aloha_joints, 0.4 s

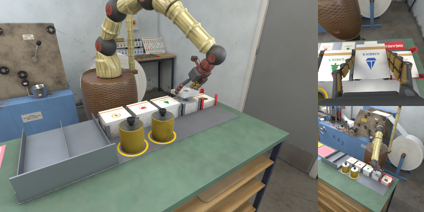R joints -24 32 35 63 15 88 18, 484 279 118, -65 0 -76, 0 100 0, 103. Torso joints 249. Base. Camera 1180 -327 456, -76 48 -43, 53 85 1
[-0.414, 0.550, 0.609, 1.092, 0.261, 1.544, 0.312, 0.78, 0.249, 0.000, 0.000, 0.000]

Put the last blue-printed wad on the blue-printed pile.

[-0.414, 0.554, 0.609, 1.091, 0.260, 1.545, 0.312, 0.72, 0.249, 0.000, 0.000, 0.000]
